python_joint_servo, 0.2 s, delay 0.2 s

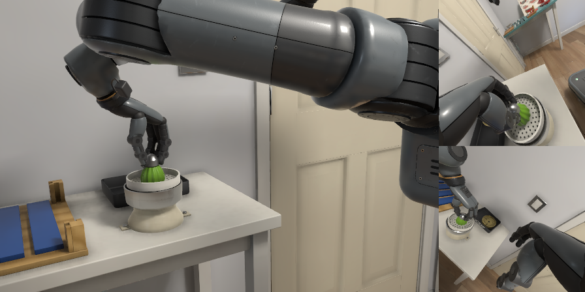R joints 123 45 -77 100 -88 88 -98, 428 87 314, 0 0 -100, 100 0 0, 75, tips 16 1 124, 28 92 125, 6 92 124, -13 40 66. L joints 84 89 -83 95 136 -65 -61, 558 311 137, -1 0 -100, -25 97 1, 18, tips 19 -32 123, 25 -66 124, 6 -67 124, -14 -62 121. Torso joints 616. Base. Camera -193 646 344, 81 -55 -22, -57 -82 -4
right.servo_j([2.149, 0.782, -1.343, 1.744, -1.539, 1.542, -1.707])
right.gripper.move(0.075)
right.move_thumb(0.016, 0.001, 0.124)
right.move_index(0.028, 0.092, 0.125)
right.move_middle(0.006, 0.092, 0.124)
right.move_ring(-0.013, 0.040, 0.066)
left.servo_j([1.470, 1.546, -1.446, 1.660, 2.375, -1.134, -1.063])
left.gripper.move(0.018)
left.move_thumb(0.019, -0.032, 0.123)
left.move_index(0.025, -0.066, 0.124)
left.move_middle(0.006, -0.067, 0.124)
left.move_ring(-0.014, -0.062, 0.121)
torso.move(0.616)
base.move(0.000, 0.000, 0.000)

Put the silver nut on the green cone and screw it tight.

right.servo_j([2.146, 0.785, -1.344, 1.744, -1.539, 1.540, -1.710])
right.move_thumb(0.017, 0.002, 0.124)
right.move_index(0.028, 0.093, 0.125)
right.move_ring(-0.013, 0.040, 0.067)
left.servo_j([1.466, 1.178, -1.360, 1.226, 2.364, -1.777, -1.836])
left.gripper.move(0.003)
left.move_thumb(0.020, -0.056, 0.112)
left.move_index(0.024, -0.050, 0.119)
left.move_middle(0.006, -0.059, 0.121)
